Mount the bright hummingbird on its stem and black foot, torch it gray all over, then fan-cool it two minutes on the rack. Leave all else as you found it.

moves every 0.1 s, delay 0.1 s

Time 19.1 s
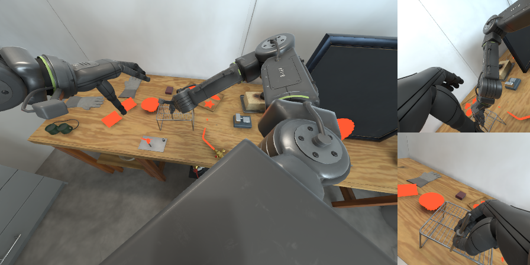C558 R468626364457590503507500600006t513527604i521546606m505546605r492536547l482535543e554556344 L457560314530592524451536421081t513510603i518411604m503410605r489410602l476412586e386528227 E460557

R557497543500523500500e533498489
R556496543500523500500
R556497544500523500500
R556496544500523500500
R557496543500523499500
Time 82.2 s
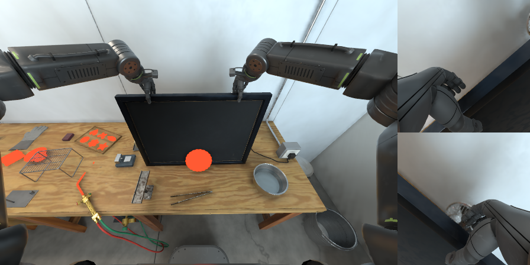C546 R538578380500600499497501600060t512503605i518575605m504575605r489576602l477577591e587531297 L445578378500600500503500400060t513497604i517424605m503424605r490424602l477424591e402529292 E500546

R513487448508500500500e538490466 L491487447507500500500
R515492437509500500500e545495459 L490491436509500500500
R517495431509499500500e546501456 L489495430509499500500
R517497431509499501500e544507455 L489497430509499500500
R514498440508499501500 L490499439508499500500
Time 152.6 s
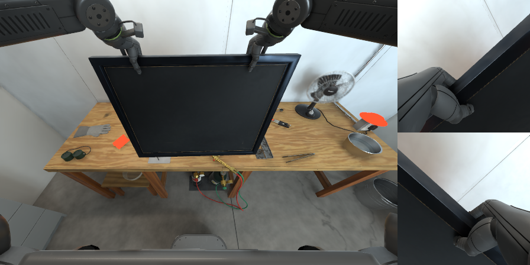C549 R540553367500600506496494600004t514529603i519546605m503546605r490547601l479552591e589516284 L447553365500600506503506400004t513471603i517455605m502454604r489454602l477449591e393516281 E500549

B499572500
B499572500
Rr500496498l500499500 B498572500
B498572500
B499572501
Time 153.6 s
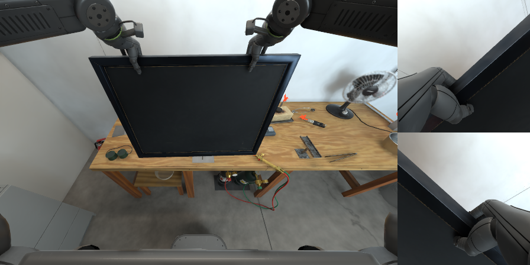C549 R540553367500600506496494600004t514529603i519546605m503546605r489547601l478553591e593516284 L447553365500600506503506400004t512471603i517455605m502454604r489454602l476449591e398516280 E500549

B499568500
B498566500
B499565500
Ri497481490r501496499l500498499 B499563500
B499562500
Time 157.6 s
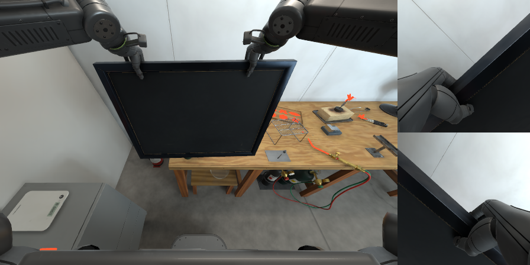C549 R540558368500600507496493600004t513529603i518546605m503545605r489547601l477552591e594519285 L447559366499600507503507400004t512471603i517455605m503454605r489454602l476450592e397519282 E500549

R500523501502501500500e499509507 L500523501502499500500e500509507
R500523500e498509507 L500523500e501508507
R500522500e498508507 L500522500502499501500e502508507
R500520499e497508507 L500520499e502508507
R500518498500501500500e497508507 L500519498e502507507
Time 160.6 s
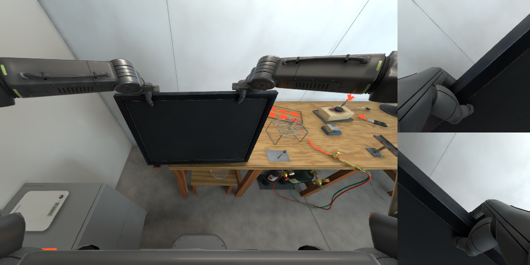C549 R539589371499600510496490599004t513529603i517546605m503545605r489547601l477552591e595530291 L447589368500599510504510401004t512471603i517455605m503454605r489454602l477449592e395530287 E500549

R500501496 L501501496e504500504
R500500494 L501500494e503500503
R500500493t504530486r501496499l501497499 L501500492e503500503
R500500492 L501500492499499501500e502500502
R500500492498501499500 L500501492498499501500e502501502
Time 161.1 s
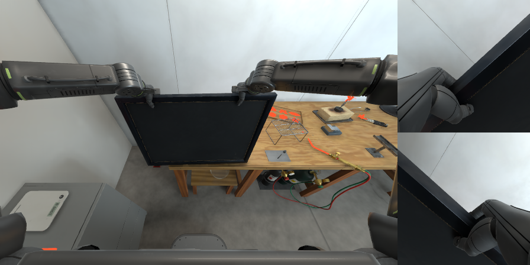C549 R539591371499600510496490599004t513529603i517546605m503545605r489547601l477552591e595531292 L447591368500599510503510401004t512471603i517455605m503454605r489454602l477449592e395531288 E500549

R499501492 L500501493e501503502
R499501493 L500502493e500505502
R499501493497501500500 L500502494498499500500
L500502494
R499501495e497499502
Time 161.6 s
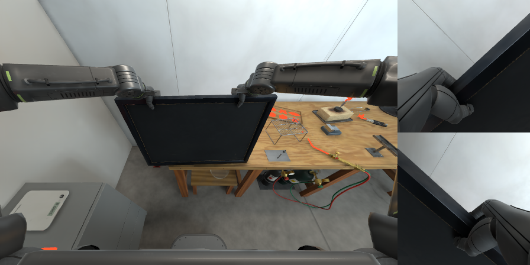C549 R539592370500600509496491600004t513529603i517546605m503546605r490547602l477552591e595531292 L447592367499600510504510401004t512471603i517455605m503454605r489454602l477449592e394532288 E500549

Re497499502
hold
hold
hold
R498501497500499500500t502516495i499490496m501490495r500497499l500499500 L499503499499501500500t502484495i499512495m501505498r500503499l500502499
R499498497t501500500i500499500m500499500r500499500l500499500 L500500498500500500500t499500500i500501500m500501500r500501500l500500501
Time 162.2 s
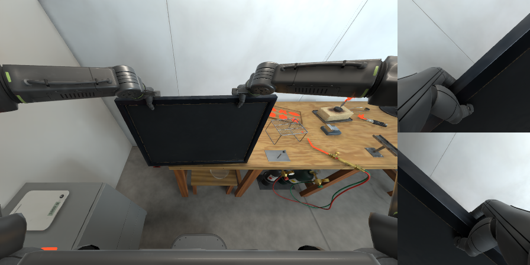C549 R540592370499600508496492600004t513529603i517546605m503546605r490547602l477552591e595531292 L447592366499600509504509400004t512471603i517455605m503454605r489454602l477450591e394532289 E500549

Rt500499500i500501500m500501500r500501500l500501500 Lt500501500i500499500m500499500r500499500l500499500
R499498497500500500500t500499500i500501500m500502500r500502500l500502500 Lt500501500i501498500m500498500r500498500l500498500
Rt500499499i500502499m500502499r500503500l500503500 Lt500501500i500498500m500498500r500497500l500497500
Rt500498500i500502500m500502500r500503500l500503500 Lt500502500i500497500m500497500r500497500l500497500
Rt500492501i500512500m500511500r500508500l500508500 Lt500508500i500489500m500490500r501492500l500492500
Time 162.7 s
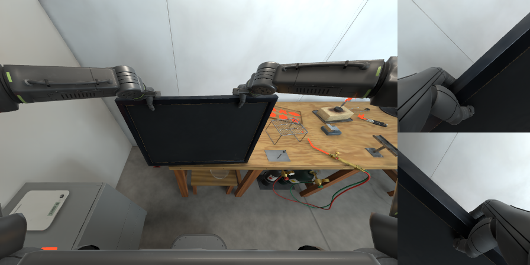C549 R540592369499600509495491599010t512526604i517548605m503548605r489549602l477554591e596531292 L448593366499600509504509400009t512474604i517452606m503452605r489452602l477447592e394532289 E500549

Rt500486501i500516500m500516500r500514500l500512501 Lt500514500i500484499m500485500r501488500l499488500
Rt500482501i500519500m500519500r500518500l499517501 Lt501517500i500481499m500485500r500485500l499484500
Rt500482500i500517500m500518500r500519500l500514500 L500499499t501519501i500482500m500484501r500482500l500486500
R500500499t500489500l501507499 Lt500512500m501487500l501490499
R499501500t500496500l501503499 Lt500505500i501494500r500490500
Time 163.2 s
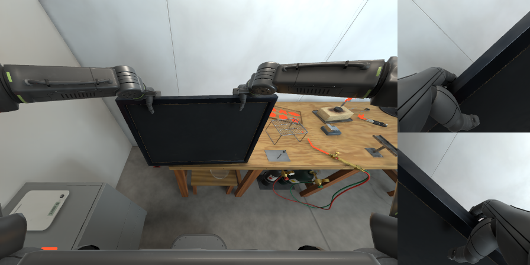C549 R540592369499600509495491599050t512507605i517570606m503570605r489569602l476574592e596531292 L448592366499600509504509400048t513492604i517431605m503433605r490434603l476429592e394532289 E500549

Rl500502499
hold
Lm500499500
hold
hold
R501494499 L500493499
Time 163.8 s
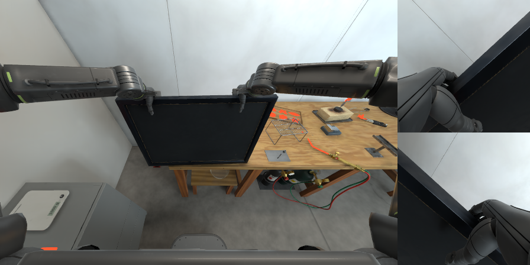C549 R540592370499600509495491599060t512503605i517575605m503576605r489576602l478575592e596531292 L448592366499600509504509400060t513497604i518425605m504424605r489424603l477424591e394532289 E500549

R500487499 L500487499
R500478498 L500478499
R500470498e498487495 L500471498
R501465498e498485494 L500466498
R501464496e498484493 L500463496
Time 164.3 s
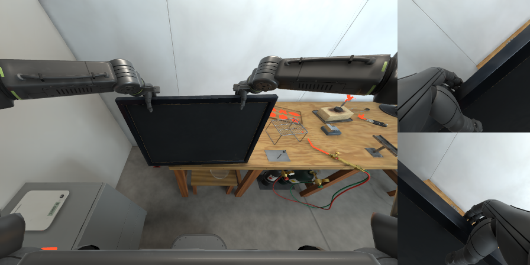C549 R540586369499600509495491599060t512503605i517575605m503576605r489576602l478574592e596528290 L448586366499600509504509400060t513497604i518425605m504424605r489424603l477424591e394529287 E500549

R501468487 L500468486
R501474474 L501474474
R502481459 L501481460
R502487449 L501486450
R502491450e519495476 L501490450
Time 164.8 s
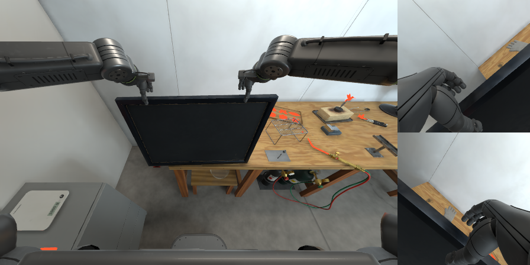C549 R540575362499600509495491599060t512503605i517575605m503576605r489576602l478574592e600524283 L448576359499600509504509401060t513497604i518425605m504424605r489424603l477424591e390526281 E500549

R501494458 L501493458
R501496473 L501496472
R500499486
hold
hold
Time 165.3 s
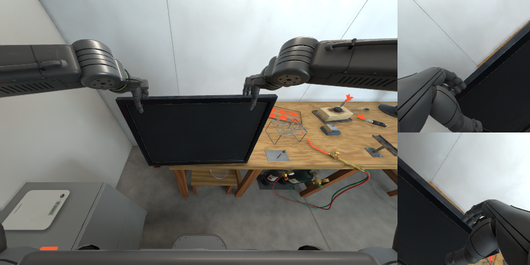C549 R541573351499600510495490599060t512503605i517575605m503576605r489576602l478574592e604523279 L448573347499600510504510401060t513497604i518425605m504424605r489424603l477424591e386526277 E500549

hold
hold
hold
hold
R500499498 L500500499
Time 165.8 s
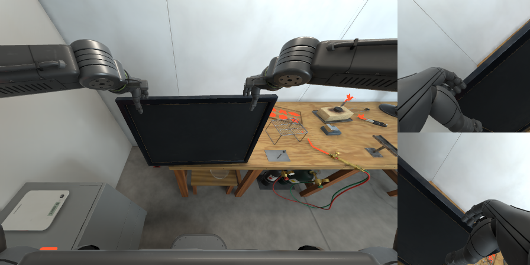C549 R541573350499600509495491599060t512503605i517575605m503576605r489576602l478574592e604523278 L448574347499600509504509400060t513497604i518425605m504424605r489424603l477424591e386526276 E500549

hold
hold
hold
R499499498
hold
hold
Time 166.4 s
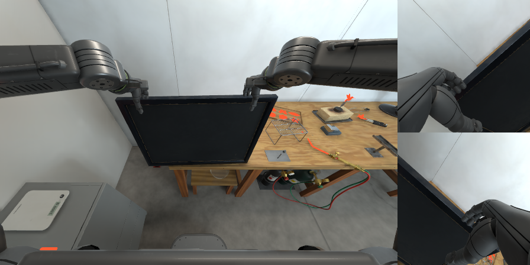C549 R541573350499600509495491599060t512503605i517575605m503576605r489576602l478574592e604523278 L448574347499600509504509400060t513497604i518425605m504424605r489424603l477424591e386526276 E500549

hold
B500499500
B500494500
B500487501
B500480502
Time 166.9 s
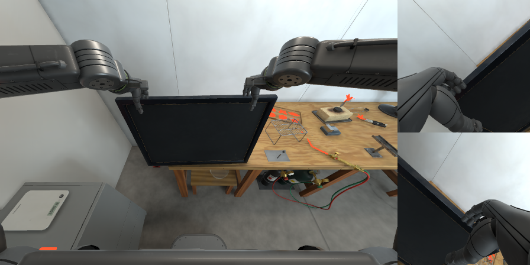C549 R541573350499600509495491599060t512503605i517575605m503576605r489576602l478574592e606523279 L449574347500600509504509400060t513497604i518425605m504424605r489424603l477424591e388526276 E500549

B501474502
B501467503
B501461503
B501456504
B501451504
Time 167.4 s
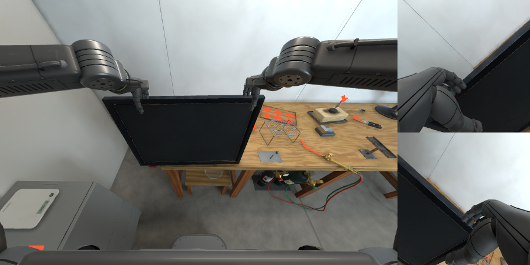C549 R541573350499600509495491599060t512503605i517575605m503576605r489576602l478574592e603523278 L449574347499600509504509400060t513497604i518425605m504424605r489424603l477424591e385526277 E500549

B501446505
B501442505
B502438505
B502435505
B502433505
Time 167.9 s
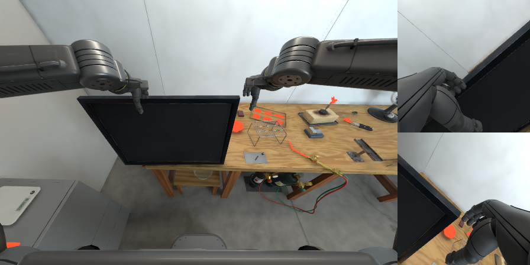C549 R541573350499600509495491599060t512503605i517575605m503576605r489576602l478574592e602523278 L448574347499600509504509400060t513497604i518425605m504424605r489424603l477424591e384526277 E500549

B502432506
B502431506
R500499498 B501430506
B501431505
B502432506
